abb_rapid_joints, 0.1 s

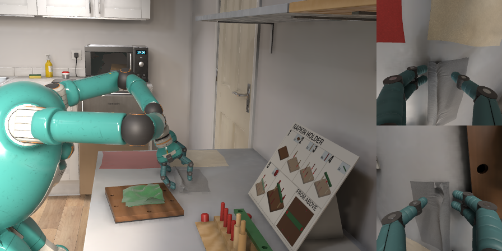R joints 112 56 -81 111 67 -79 -94, 559 -93 35, 40 -1 -92, -92 3 -40, 47, tips 0 -32 145, 12 34 147, -12 31 147. L joints 124 57 -97 109 -107 67 83, 568 99 33, 39 0 -92, 92 -3 39, 46, tips 0 32 145, 12 -31 147, -12 -31 147. Torso joints 357. Base. Camera 310 -1509 559, 18 96 -22, 98 -18 3
T_ROB_R: MoveAbsJ [112.2,56.1,-80.9,111.3,66.7,-79.3,-93.9], vmax, fine, tool0;
T_ROB_R: g_MoveTo 47.2;
T_ROB_R: Set_thumb [0.0,-31.9,145.5];
T_ROB_R: Set_index [11.5,33.7,147.1];
T_ROB_R: Set_middle [-11.5,31.0,146.7];
T_ROB_L: MoveAbsJ [124.3,57.1,-97.1,109.1,-106.7,67.1,83.2], vmax, fine, tool0;
T_ROB_L: g_MoveTo 46.0;
T_ROB_L: Set_thumb [0.0,32.1,145.3];
T_ROB_L: Set_index [11.5,-30.7,146.9];
T_ROB_L: Set_middle [-11.5,-31.2,147.1];
Set_torso [356.9];
Set_base [0.0,0.0,0.0];

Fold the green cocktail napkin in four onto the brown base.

T_ROB_R: MoveAbsJ [113.0,56.1,-80.4,109.7,70.5,-79.7,-95.9], vmax, fine, tool0;
T_ROB_R: g_MoveTo 48.9;
T_ROB_R: Set_thumb [0.0,-32.2,145.1];
T_ROB_R: Set_index [11.5,36.8,147.2];
T_ROB_R: Set_middle [-11.5,30.5,146.7];
T_ROB_L: MoveAbsJ [125.6,57.1,-97.5,107.6,-102.6,66.9,80.6], vmax, fine, tool0;
T_ROB_L: Set_thumb [0.0,32.4,145.6];
T_ROB_L: Set_index [11.5,-30.8,146.9];
T_ROB_L: Set_middle [-11.5,-31.3,147.0];
Set_base [0.0,0.1,0.0];
